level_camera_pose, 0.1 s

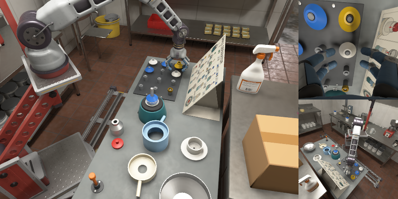R 150 778 1036, 1 100 0, 98 -1 -20, 59, tips 18 -37 138, 18 37 138, -18 38 137, -18 -38 138. Base. Camera 1625, -2 71 70, 100 3 0
R538695509501600500598499480059t500500500i500500500m500500500r500500500 B500500500

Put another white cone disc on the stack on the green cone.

R537696509m500499499
